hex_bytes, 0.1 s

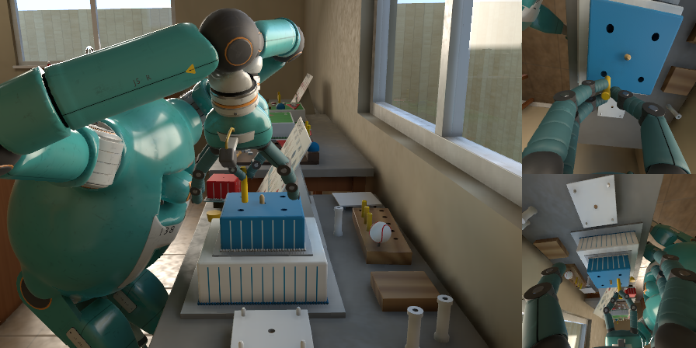R -27 202 667, 4 91 42, -100 0 10, 126, tips 0 -72 145, 12 71 147, -12 71 147. L -33 222 864, 0 100 0, 100 0 9, 0, tips 0 9 145, 12 -9 147, -12 -8 146. Base. Camera 474, 0 26 97, 100 2 0

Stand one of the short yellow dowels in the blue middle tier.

8008008008008008000008008008008008008008008008008007EB800800800800FFF800800800800800800800800800800800800
